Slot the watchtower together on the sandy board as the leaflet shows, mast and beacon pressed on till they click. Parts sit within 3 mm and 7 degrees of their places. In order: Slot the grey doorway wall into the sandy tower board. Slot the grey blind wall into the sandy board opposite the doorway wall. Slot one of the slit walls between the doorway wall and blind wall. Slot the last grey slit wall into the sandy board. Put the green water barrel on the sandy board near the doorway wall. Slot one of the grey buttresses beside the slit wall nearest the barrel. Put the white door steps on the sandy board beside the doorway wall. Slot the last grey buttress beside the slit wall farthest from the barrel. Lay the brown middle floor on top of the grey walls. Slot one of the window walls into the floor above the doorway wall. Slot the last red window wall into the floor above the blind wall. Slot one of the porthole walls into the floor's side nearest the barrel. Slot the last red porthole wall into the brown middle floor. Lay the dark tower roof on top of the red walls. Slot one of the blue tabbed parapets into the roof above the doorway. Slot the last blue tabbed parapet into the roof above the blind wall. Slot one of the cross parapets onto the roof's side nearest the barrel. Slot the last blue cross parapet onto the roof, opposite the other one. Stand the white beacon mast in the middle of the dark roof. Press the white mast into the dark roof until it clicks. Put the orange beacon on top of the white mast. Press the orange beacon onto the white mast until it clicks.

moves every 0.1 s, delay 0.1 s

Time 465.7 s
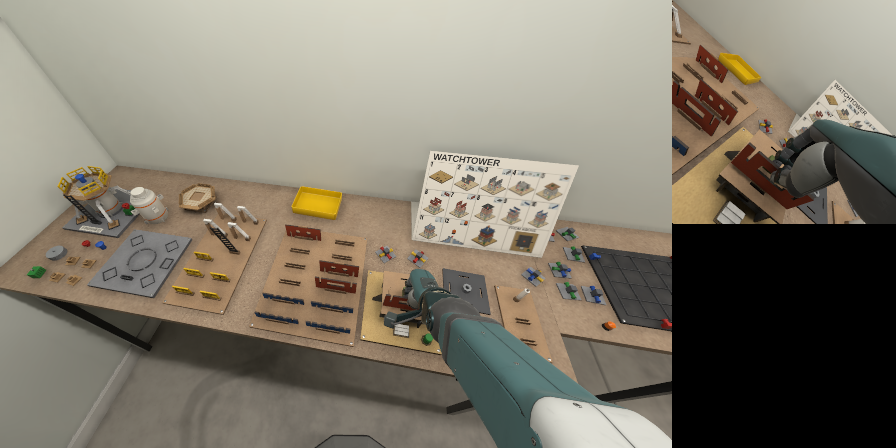C550 R543648317498600506518494598000t515541623i524553625m506553625e532537221 E591550

hold
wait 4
R501501499
R501503499
R501503500
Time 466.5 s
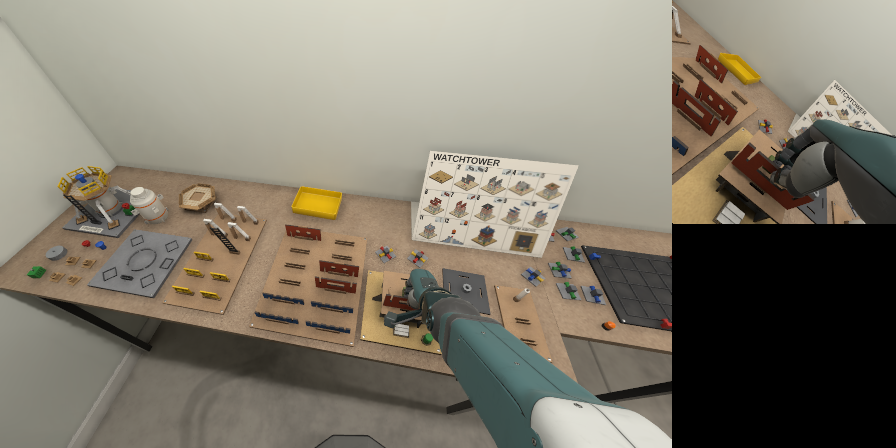C550 R543648317498600506518494598000t515541623i524553625m506553625e533537221 E591550

R501503500
R500503500
R500503499
R500503499
